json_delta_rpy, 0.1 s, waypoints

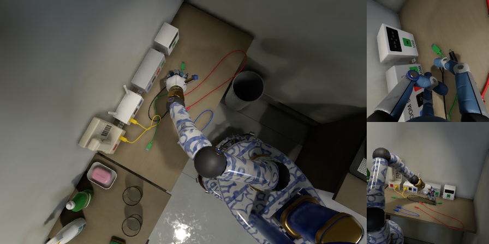R 639 -6 69, 56 -47 -68, -52 44 -73, 33, tips 0 28 102, 19 11 147, -20 12 146. Base. Camera 332 203 1360, 9 -7 -99, -64 -77 -1

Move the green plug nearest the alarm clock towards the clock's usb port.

{"arm": {"position": {"x": 12.7, "y": -33.8, "z": -21.8}, "rotation": {"roll": 0.0, "pitch": 0.0, "yaw": 0.5}, "thumb": {"thumb_x": 0.0, "thumb_y": -0.1, "thumb_z": -0.2}, "index": {"index_x": 0.1, "index_y": 0.2, "index_z": 0.0}, "middle": {"middle_x": -0.2, "middle_y": 0.0, "middle_z": 0.0}}, "base": {"forward": 0.5, "left": -0.6, "turn_left": 0.0}}
